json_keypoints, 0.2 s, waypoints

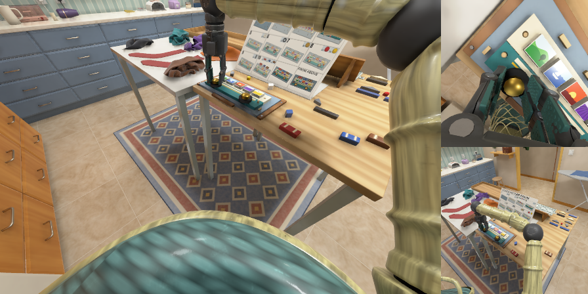R 676 285 876, 0 0 -100, 12 -99 0, 38. Base. Camera 111 30 1135, 62 25 -74, 38 -92 0
{"arm": {"points": [676.8, 285.1, 995.7, 673.0, 313.2, 875.6, 679.7, 256.1, 875.8]}, "base": [0.0, 0.0, 0.000]}

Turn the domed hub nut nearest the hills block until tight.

{"arm": {"points": [676.9, 284.5, 995.3, 660.3, 308.7, 875.4, 692.2, 260.8, 875.2]}}
